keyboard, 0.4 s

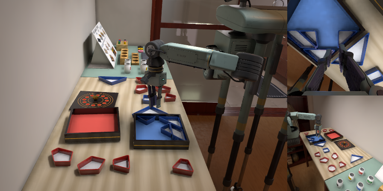R 77 513 1010, 7 100 -7, -73 10 68, 18. Base. Camera 621, 2 43 90, 100 -4 0

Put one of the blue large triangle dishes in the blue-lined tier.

> a38 f27 w82
